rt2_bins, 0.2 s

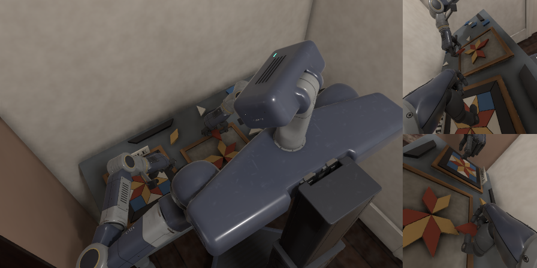R 450 -52 46, 0 0 -100, 33 94 0, 18, tips 17 24 107, 17 69 107, 6 45 63, -10 43 56, -22 42 51. L 372 224 87, 0 -1 -100, -26 97 0, 33, tips 16 -14 108, 16 -80 110, 6 -43 74, -10 -40 66, -22 -39 59. Base. Camera -238 335 1133, 54 -25 -81, -52 -85 -8

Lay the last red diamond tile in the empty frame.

0 106 145 126 128 128 163 249 128 128 128 128 128 128 128 128 128 128 128 128 128 128 128 128 128 128 128 128 128 167 128 128 128 128 128 128 128 128 128 128 128 128 128 128 128 128 128 128
